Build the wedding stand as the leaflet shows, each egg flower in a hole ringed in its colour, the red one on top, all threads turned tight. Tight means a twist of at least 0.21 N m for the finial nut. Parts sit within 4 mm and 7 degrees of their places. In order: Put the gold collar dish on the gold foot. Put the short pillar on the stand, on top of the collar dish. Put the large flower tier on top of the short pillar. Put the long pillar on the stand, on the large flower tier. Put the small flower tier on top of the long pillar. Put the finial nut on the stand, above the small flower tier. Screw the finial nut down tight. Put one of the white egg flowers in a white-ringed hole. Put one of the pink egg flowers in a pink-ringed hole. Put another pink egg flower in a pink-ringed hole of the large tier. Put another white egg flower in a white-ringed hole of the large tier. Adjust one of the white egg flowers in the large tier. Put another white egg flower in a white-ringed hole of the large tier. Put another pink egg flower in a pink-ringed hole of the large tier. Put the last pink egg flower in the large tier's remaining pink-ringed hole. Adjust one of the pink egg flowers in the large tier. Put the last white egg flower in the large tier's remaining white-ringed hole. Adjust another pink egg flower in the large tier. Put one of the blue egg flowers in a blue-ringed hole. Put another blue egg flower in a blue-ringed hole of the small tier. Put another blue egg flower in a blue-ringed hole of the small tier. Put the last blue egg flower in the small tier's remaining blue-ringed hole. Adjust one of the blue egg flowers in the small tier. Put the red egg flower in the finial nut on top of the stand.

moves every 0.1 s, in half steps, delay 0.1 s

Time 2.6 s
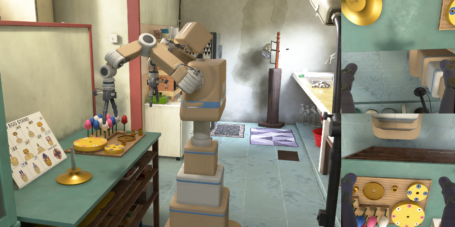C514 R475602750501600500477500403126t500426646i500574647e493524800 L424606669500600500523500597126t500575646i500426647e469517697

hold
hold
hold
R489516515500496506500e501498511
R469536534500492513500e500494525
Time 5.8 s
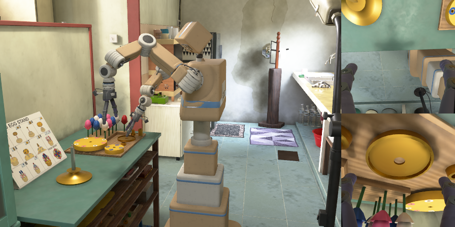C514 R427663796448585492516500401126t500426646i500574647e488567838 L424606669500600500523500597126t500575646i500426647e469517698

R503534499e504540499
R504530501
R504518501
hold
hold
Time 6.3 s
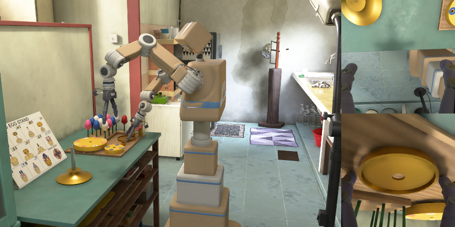C514 R427669796448585492516500401126t500426646i500574647e488574837 L424606669500600500523500597126t500575646i500426647e470517698

hold
Rt500512500i500488500
hold
Rt500511499i500489499
Rt500506502i500493502
Rt500517504i500469504
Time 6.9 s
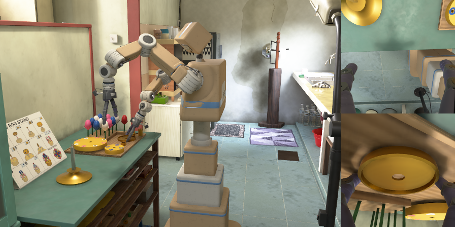C514 R427670796448585492516500401115t500435646i500566646e488574837 L424606669500600500523500597126t500575646i500426647e469517698

Rt500532504i500447500
R502482501499498502500t500538501i500440495
R501456503t500540501i500440493
R501422503500496500500t500542499
R502390501500492500500
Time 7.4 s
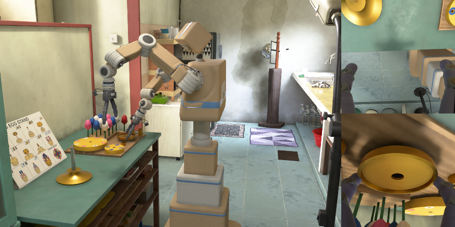C514 R427661796448585491517500402111t500435647i500563648e489568840 L423606670500600500523500597126t500575646i500426647e469517698

R497370509500490500500e510412527
R487368525500490500500e520408528
R474376546501490498500
R464392568501488498500
R453410588500488500500
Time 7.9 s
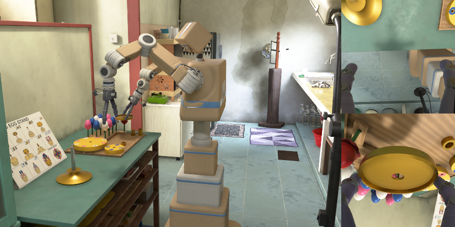C514 R422629805449585486527500404111t500435647i500563648e495547849 L424606669500600500523500597126t500575646i500426647e469517698

R444430601500490500500
R444458603500490500500
R444480603499490502500
R452498591499492502500
R465502566
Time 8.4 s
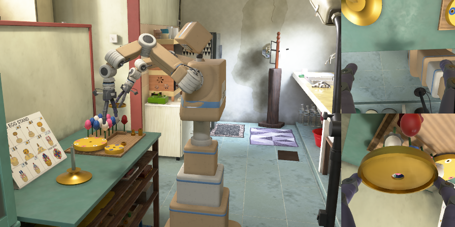C514 R406620832451585480536499407111t500435647i500563648e496547851 L424606670500600500523500597126t500575646i500426647e469517698

R481502538502498501500
hold
R502496501
hold
hold
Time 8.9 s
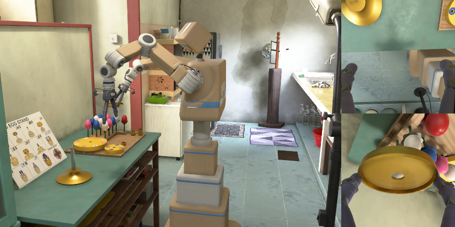C514 R403621837451585480537500407111t500435647i500563648e494549849 L424606670500600500523500597126t500575646i500426647e470517698

hold
hold
R506498496
hold
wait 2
B501502503
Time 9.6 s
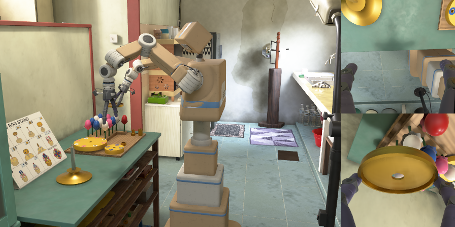C514 R404621837451585480537500407111t500435647i500563648e494549849 L424606670500600500523500597126t500575646i500426647e469517698

B502508511
B504516523
B506525535
B507533546
B508539556
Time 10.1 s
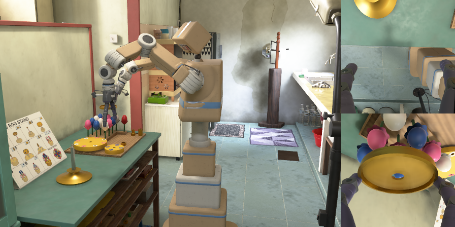C514 R390621812453585475546500411111t500435647i500563648e479549833 L427606648500600500513500599126t500575646i500426647e469518680

B510545565
B510549570
B510552574
B511553576
B511553576
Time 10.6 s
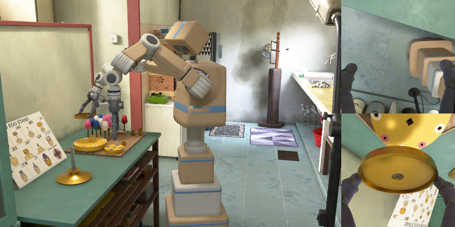C514 R367621743462585464568500427111t500435647i500563648e447549787 L446606594500600500486500599126t500575646i500426647e478517637

B511552574
B510551571
R506494502499500502500 B509546565
B508538555
R504496508 B507532546
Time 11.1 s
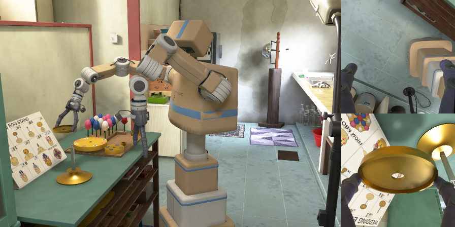C514 R363621673471585455585500447111t500435647i500563648e429548738 L477606549500600501462499592126t500575646i500426647e497517600

B506525534
B504517523
B502508511
hold
hold
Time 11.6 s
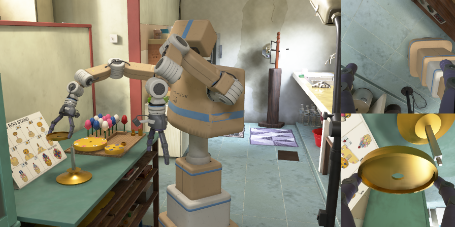C514 R365621653475585453588500453111t500435647i500563648e426549722 L487606538500600500455500589126t500575646i500426647e504517590

hold
R504496499
hold
hold
hold
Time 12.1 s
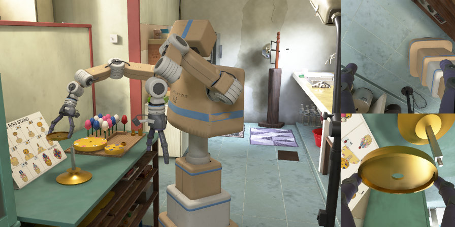C514 R365621653475585453588500453111t500435647i500563648e426549722 L487606538500600500455500589126t500575646i500426647e504517589

R524496491
R548498478
R569500466
R579502461
R561506470
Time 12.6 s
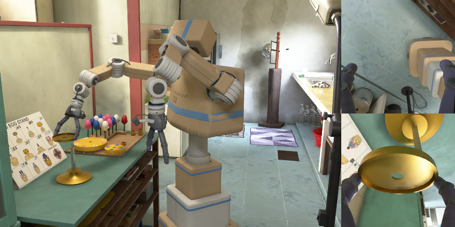C514 R377622647474585453588501453111t500435647i500563648e426547724 L487606539500600500455500589126t500575646i500426647e504517590

R540516482
R520530492
R509540499
R503536503
R503526503
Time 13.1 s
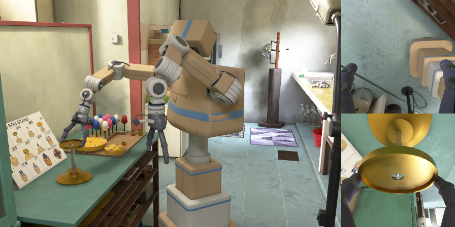C514 R382631644475585453588500453111t500435647i500563648e425552723 L487606538500600500455500589126t500575646i500426647e504517589

R504510501
R504500501
hold
hold
hold
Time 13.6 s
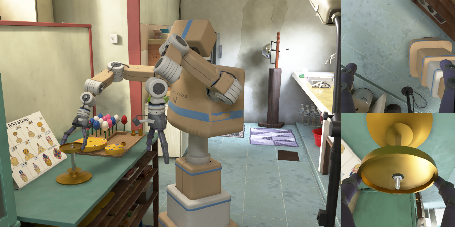C514 R382633644475585453588500453111t500435647i500563648e425553723 L487606538500600500455500589126t500575646i500426647e504517590

hold
R500494500
hold
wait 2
R503518503
R503540503
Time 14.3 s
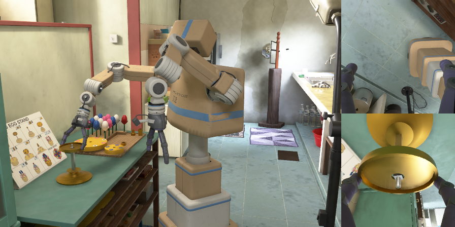C514 R382634644475585453588500453111t500435647i500563648e425554723 L487606538500600500455500589126t500575646i500426647e504517589

R504556501
R502564501e501540479
R504568501
R504562501
R504552501
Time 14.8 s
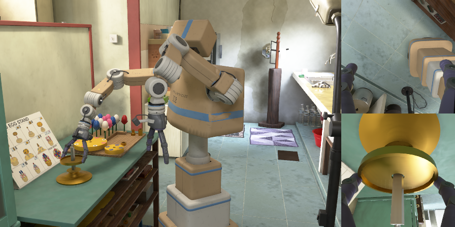C514 R382652644475585453588500453111t500435647i500563648e426565719 L487606538500600500455500589126t500575646i500426647e504517590

R503540503
R503526503
R504516501
hold
R504500501
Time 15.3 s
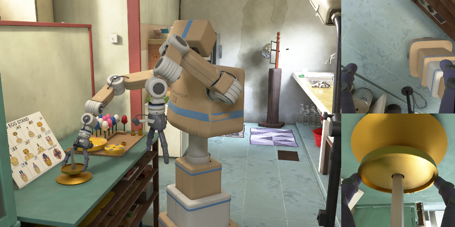C514 R382660644475585453588500453111t500435647i500563648e426571718 L487606538500600500455500589126t500575646i500426647e504517590

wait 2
Rt500531502i500454498
R502496501t500510502i500484502
Rt500499500i500501500
R503492503t500497500i500503501
R506476506t500495500i500504501
R508460513t500492500i500508500
R518456529t500493499
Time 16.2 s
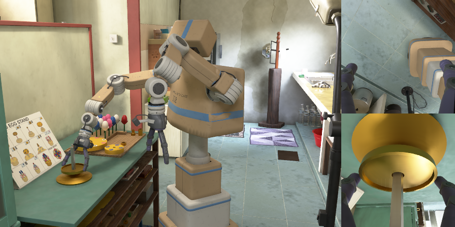C514 R383657645475585453588500453121t500430647i500568648e426568721 L487606538500600500455500589126t500575646i500426647e504517589

R524456542t500497500i500504499
R523464539
R518476529
R509488516
hold
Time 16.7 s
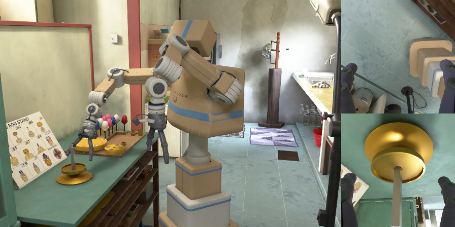C514 R387648654474584453588500453126t500425646i500573647e425562732 L487606539500600500455500589126t500575646i500426647e504517589

hold
R504496499
R504496501
R502496501t500506500i500495500
R501492492t500512500i500489500
R499488485i500489499
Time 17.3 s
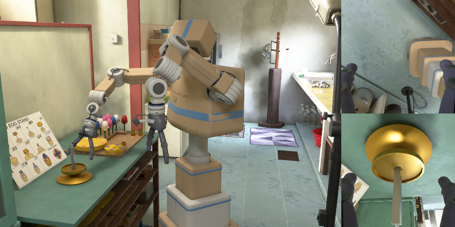C514 R387648653475585453588500453125t500429647i500570647e425561731 L487606539500600500455500589126t500575646i500426647e504517589

R498486482t500509499i500490499
R496488486t500507499i500490499
R498492493t500506500i500488500
R503494499t500506500i500488500
R504496501t500506500i500487500
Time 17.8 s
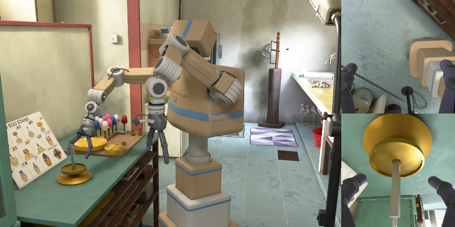C514 R386646650475585453588500453093t500443646i500552646e425561728 L487606538500600500455500589126t500575646i500426647e504517589

Rt500507500i500488500
Rt500508500i500488500
Rt500508500i500488500 B498498496
Rt500508500i500490500 B493494486
Rt500508500i500495500 B485488472
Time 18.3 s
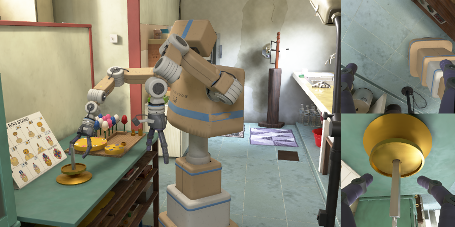C514 R386646652474585454588500452064t500454646i500535646e426561732 L486606539500600500456500590126t500575646i500426647e503517592

Rt500509500i500496500 B478482458
Rt500512500i500498500 B472478446
Rt500504500i500492499 B466474436
Rt500514497i500476493 B463472431
Rt500506499i500493499 B461470427
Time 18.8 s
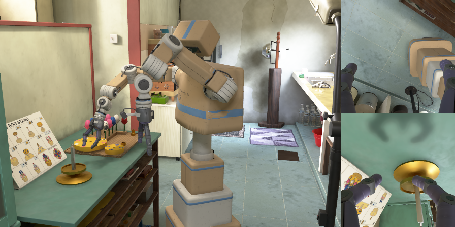C514 R394646697466585459577500436043t500467646i500527646e451561771 L471606568500600500474500597126t500575646i500426647e497517618

Rt500501500i500507501 B462471428
B464472431
Rt500497501i500510502 B467474437
B471477446
B478482459
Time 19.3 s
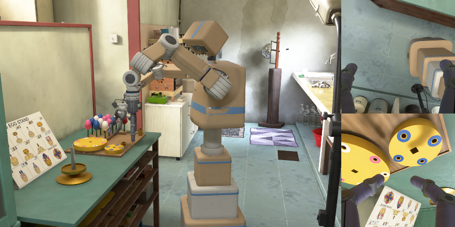C514 R417646753457584469559500419042t500470646i500529646e489561808 L459606609500600500499500600126t500575646i500426647e497517649

R499496496501500498500 B486488472
R499498496e493492489 B494495487
Re496496494
hold
hold
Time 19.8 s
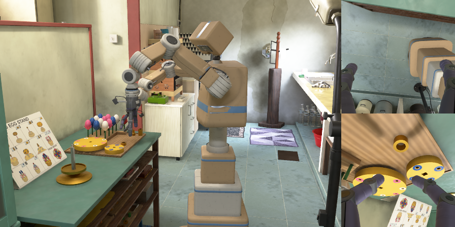C514 R425646766455585472553499415043t500470646i500529647e498560814 L457606619501600500506500600126t500575646i500426647e498518655

hold
hold
hold
hold
hold
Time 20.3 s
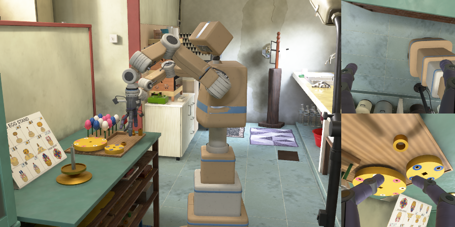C514 R425646767455585472553500415043t500470646i500529647e498560814 L457606619500600500506500600126t500575646i500426647e498518655

hold
R504520499
R503544497
R504560495
R506568496
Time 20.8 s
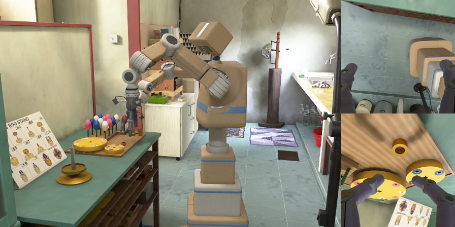C514 R425653766456585472553499415043t500470646i500529647e497566812 L457606619500600500506500600126t500575646i500426647e498518655

R505558498
R503544499
R502534501
R503528499
R503516499
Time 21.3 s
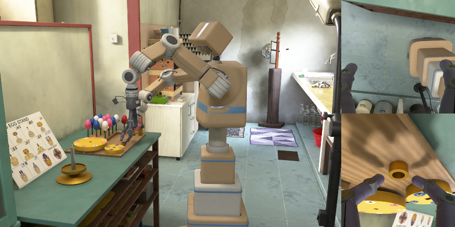C514 R426667766456585472553499415043t500470646i500529647e497575809 L457606619500600500506500600126t500575646i500426647e498518655

hold
hold
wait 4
R504496501
hold
R502498501
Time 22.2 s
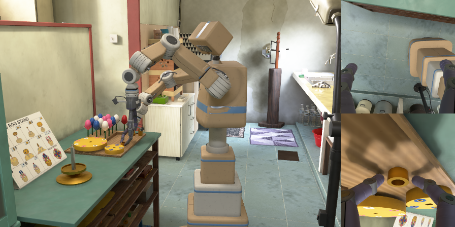C514 R426668766455585472553500415043t500470646i500529647e497575809 L457606619500600500506500600126t500575646i500426647e498518655

hold
Rt500506500i500494500
Rt500503499i500495499
Rt500514496i500480494
Rt500505500i500495500
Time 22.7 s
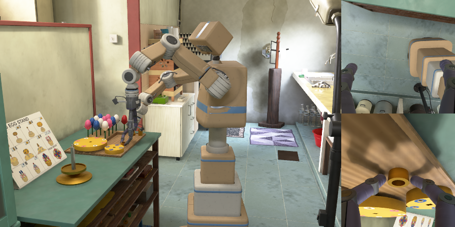C514 R426669766455585472553500415034t500474646i500525646e497576809 L457606619500600500506500600126t500575646i500426647e498518655

Rt500499501i500501501
Rt500511497i500483495
Rt500524489i500465482
Rt500531484i500456473
R503492499i500458474
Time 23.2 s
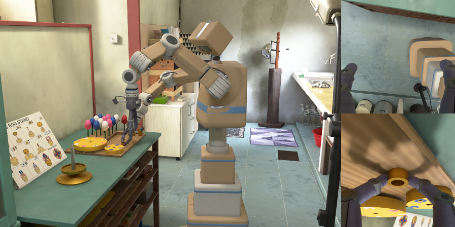C514 R426669766455585472553500415025t500478645i500520645e497576809 L457606619500600500506500600126t500575646i500426647e498518655

R503470499t500531485i500456474
R503444499
R500416494e497444509
R497392490500502500500i500456473e494428504
R494380485
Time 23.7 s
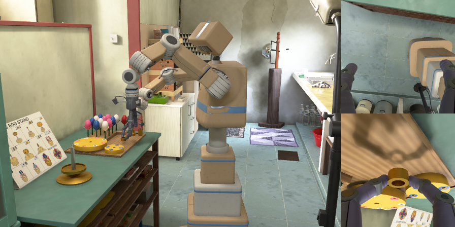C514 R425655765455585472553500415025t500479644i500521645e497564812 L457606619500600500506500600126t500575646i500426647e498518655

R493374483
R494382485
R496394488
R498418489500500500500
R500444494
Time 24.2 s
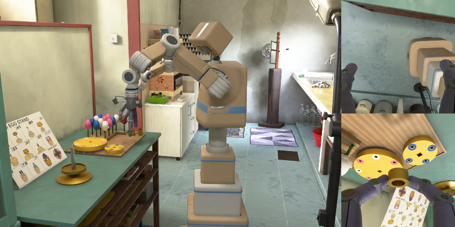C514 R423625761454585472552500415025t500479644i500521645e498548812 L457606619500600500506500600126t500575646i500426647e498518655

R501470498
hold
R503496499
hold
hold
hold
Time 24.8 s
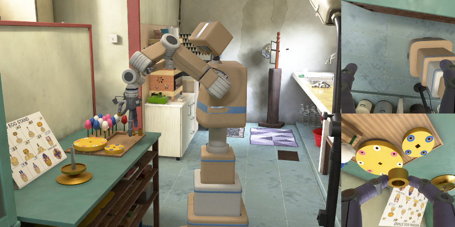C514 R423620761455585472552500415025t500479644i500521645e498546812 L457606619500600500506500600126t500575646i500426647e498518655

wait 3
B502501503
B507505512
B513510524
B520515535
B526520546
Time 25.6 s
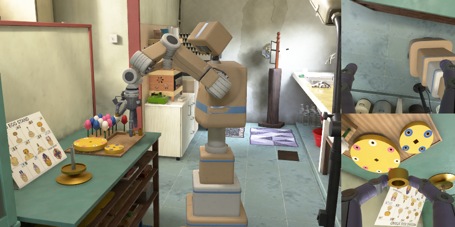C514 R417620751456585470556500417025t500479644i500521645e486546803 L458605612500600500501500600126t500575646i500426647e496518646

R501498496 B530525555
B534528562
B537530567
B537530568
B536529567
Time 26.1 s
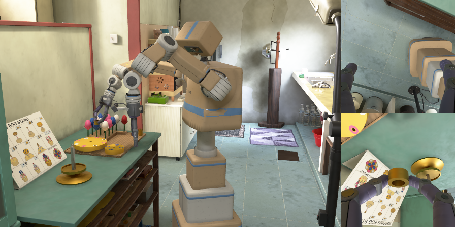C514 R393621702464585461573500432025t500479644i500521645e448546767 L465606575500600500478500598126t500575646i500426647e494518617

B535528563
B532526557
B527522549
B522517541
B516512529
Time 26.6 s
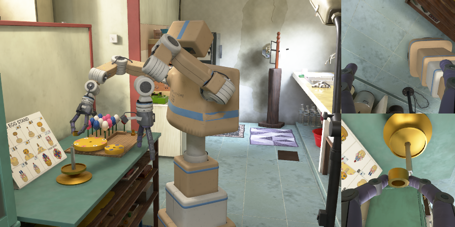C514 R382620652473585454586500449025t500479644i500521645e423546731 L479606543500600500458500591126t500575646i500426647e498517593

B508506514
hold
hold
hold
hold
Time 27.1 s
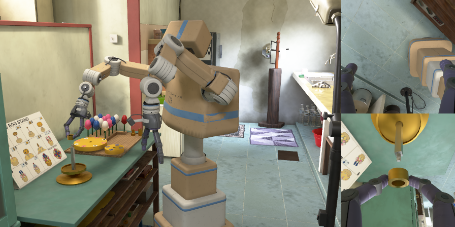C514 R381620643475585453588500453025t500479644i500521645e420546725 L483605539500600500454500589126t500575646i500426647e499518590

hold
hold
hold
R504510506498500499500
R506526508499500497500
